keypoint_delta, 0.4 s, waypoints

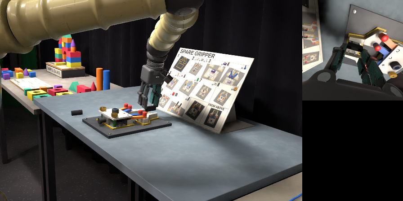R -2 330 1273, -14 97 21, -83 0 -56, 41. Base. Camera 408, 1 25 97, 100 -2 0

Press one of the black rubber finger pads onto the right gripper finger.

R499502499493499495509499507 B500500500
